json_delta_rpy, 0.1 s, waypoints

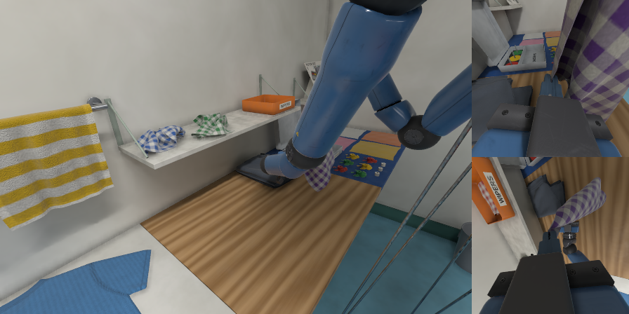R 554 -27 1242, 54 14 -83, -76 -34 -55, 2. L 628 -9 969, 43 -88 -21, -89 -38 -23, 2. Base. Camera -191 502 1408, 89 -22 -41, -27 -96 -6

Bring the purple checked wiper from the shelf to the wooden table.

{"right": {"position": {"x": -0.6, "y": -0.2, "z": 1.1}, "grip": 0.06}, "left": {"position": {"x": 0.2, "y": 0.7, "z": 0.6}, "rotation": {"roll": 0.0, "pitch": 0.3, "yaw": 0.2}, "grip": 0.00}, "base": {"forward": 0.3, "left": -0.4, "turn_left": 0.0}}
